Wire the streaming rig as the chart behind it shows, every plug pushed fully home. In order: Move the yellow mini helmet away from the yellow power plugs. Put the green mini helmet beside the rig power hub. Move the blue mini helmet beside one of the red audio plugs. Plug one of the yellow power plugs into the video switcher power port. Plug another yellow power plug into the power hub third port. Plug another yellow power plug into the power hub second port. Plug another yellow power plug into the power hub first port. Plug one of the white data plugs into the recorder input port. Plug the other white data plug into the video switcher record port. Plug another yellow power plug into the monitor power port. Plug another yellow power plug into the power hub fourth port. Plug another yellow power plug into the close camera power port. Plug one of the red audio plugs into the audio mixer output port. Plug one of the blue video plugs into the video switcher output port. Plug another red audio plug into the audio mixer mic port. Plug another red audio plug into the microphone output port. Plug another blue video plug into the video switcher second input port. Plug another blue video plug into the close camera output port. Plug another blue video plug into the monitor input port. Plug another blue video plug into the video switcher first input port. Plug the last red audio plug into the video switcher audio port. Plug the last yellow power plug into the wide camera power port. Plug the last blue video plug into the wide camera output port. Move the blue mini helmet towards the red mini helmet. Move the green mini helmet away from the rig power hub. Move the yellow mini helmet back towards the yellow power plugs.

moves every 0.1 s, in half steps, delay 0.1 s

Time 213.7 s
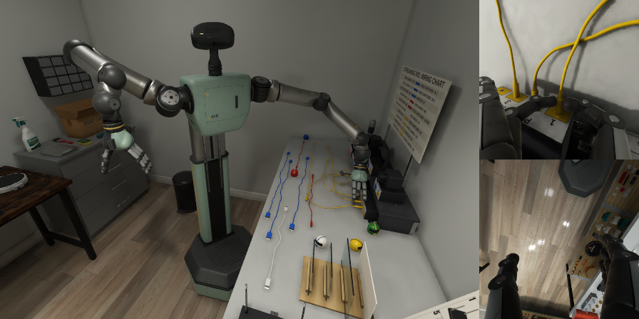C528 R398600426500600500599500510126t500425645i523574647m500574647r477574647e353509482 L648687494486591460530542586007t500514628i523400632m500490631r477396628e609577564

L461432514498504501500t500511501m500488500
L437430518501510502500t500507501
L423438513503524500500t500503501i500496496r500501501
L421452503502540499500
L429470494502554499500i500497498e507480485
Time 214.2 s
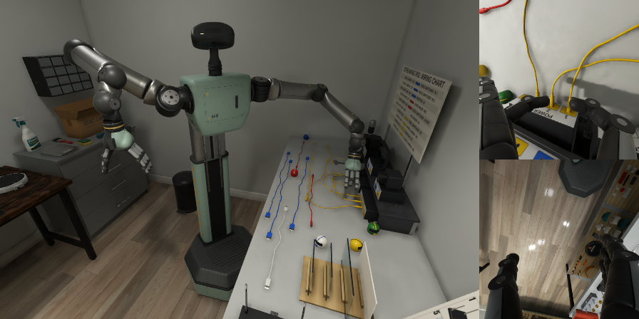C528 R398600426500600500599500510126t500425645i523574647m500574647r477574647e353509483 L636671497483591462537541583028t500524628i523400632m500479631r477397628e609568578

L443482489503562498500e511486460
L454488484503566498500i500497497e507498448
L456492487502568496500i500499499e509500444
L459492488502568496500i500499499e507496438
L459494485502566496500e505494435
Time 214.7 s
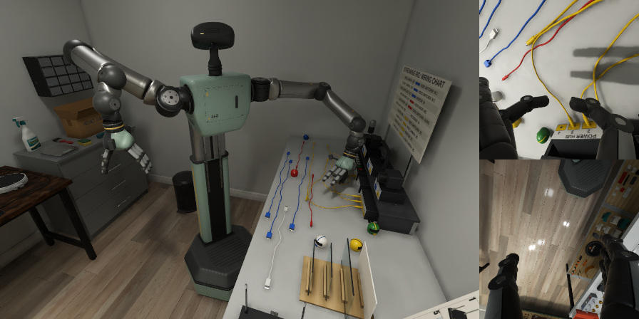C528 R399600426500600500599500510126t500425645i523574647m500574647r477574647e353509482 L620666495469593479579538549028t500524629i523398629m500478631r477397629e610565570

L458496483501566494500e502492437
L459496485498566494500e502488442
L459496485499566496500
L461496486499566496500
L461496486496566495500
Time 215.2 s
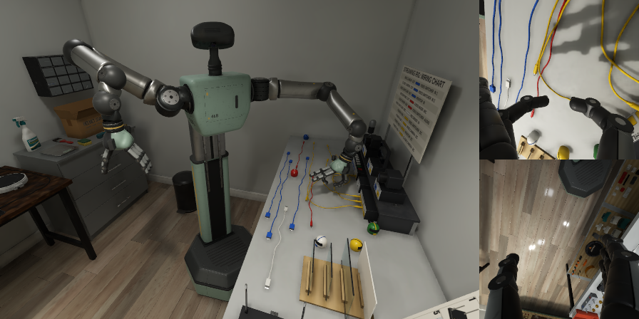C528 R398600426500600500599500510126t500425645i523574647m500574647r477574647e353509482 L609665491467595500594532491028t500524629i523397629m500478631r477397629e611562554

L461496486496566495500
L458496486496566495500
L459496485495566496500
L459496485494568499500
L461496486496566498500e491484453
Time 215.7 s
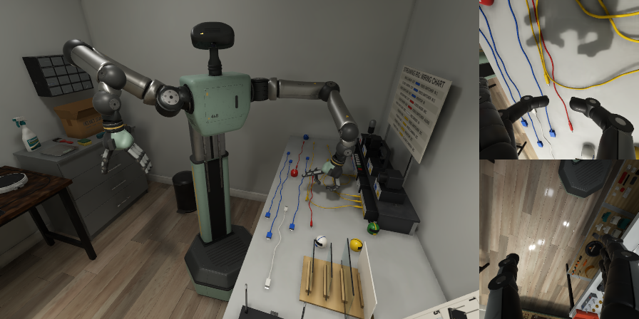C528 R398600426500600500599500510126t500425645i523574647m500574647r477574647e353509483 L598665487477596514571527435028t500524629i523397629m500478631r477397629e610559542

L461496486494566499500e488482457
L459496488494564499500e490486463
L460498489494566499500e488488462
L459496488494566502500
L459496488494566502500
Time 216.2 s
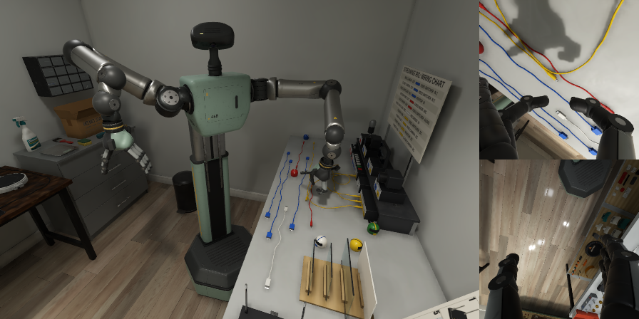C528 R398600426500600500599500510126t500425645i523574647m500574647r477574647e353509483 L588664484490597520519522404028t500524629i523397629m500478631r477397629e607555532

L462498488494566502500
L462496488495566504500
L460496489495566504500
L462498488495566504500
L462498488496566505500e480486465
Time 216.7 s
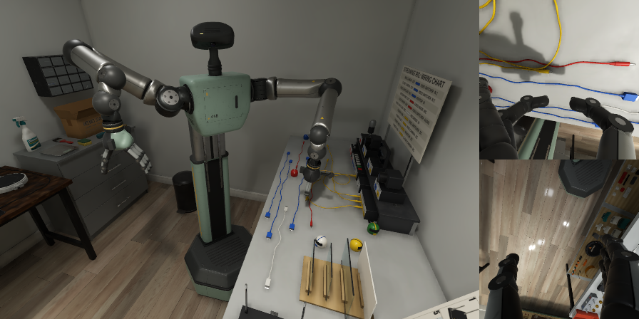C528 R398600426500600500599500510126t500425645i523574647m500574647r477574647e353509483 L577664480501598518457517411028t500524629i523397629m500478631r477397629e603553523

L460500489497566507500
L460502489497566507500
L463506490497564507500
L466510490499564506500
L466514490499566506500e485510472
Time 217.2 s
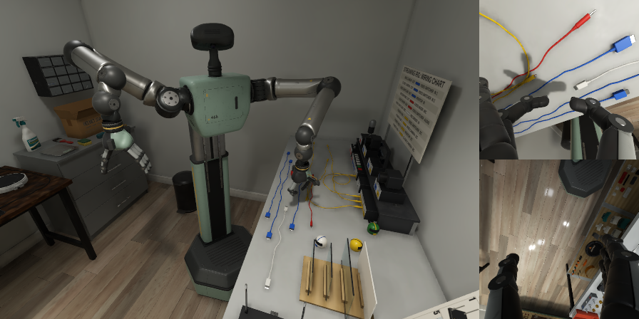C528 R398600426500600500599500510126t500425645i523574647m500574647r477574647e353510483 L566665476506599514412511454028t500524629i523397629m500478631r477397629e599550515

L466518490499568506500e489520478
L470524492502566506500e484524474
L473532493502564506500e479522471
L474542491501552504500
L476554495501536502500
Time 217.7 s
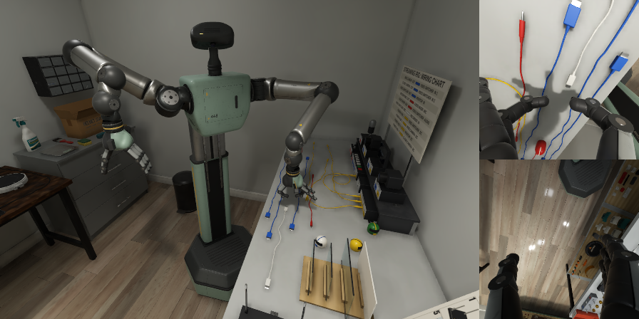C528 R398600426500600500599500510126t500425645i523574647m500574647r477574647e353509483 L557671473508599510401506515028t500524629i523397629m500478631r477397629e594554507

L480552497501520502500
L486542498
L494524499
hold
hold
